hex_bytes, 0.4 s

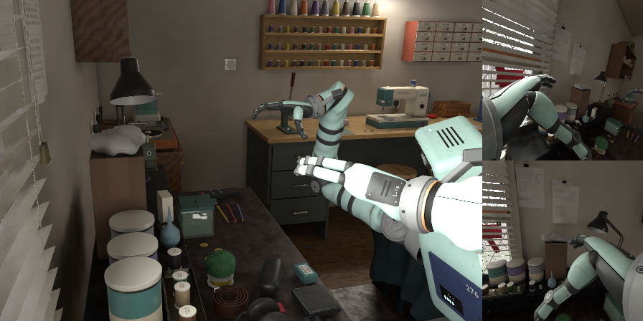R 97 240 1061, -44 60 -67, -89 -35 28, 81, tips 13 -29 91, 18 108 91, 3 110 92. L 149 209 571, -15 41 90, 93 37 -1, 81, tips 13 29 91, 18 -109 91, 3 -109 92. Camera 539, 1 29 96, 100 -2 0

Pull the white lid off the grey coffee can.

86D9FCBF79BC49B51E0008057EE7EF8007FB80F8007F280746A773A84A94A684C500080381A7EA7FF81780C80080B80C
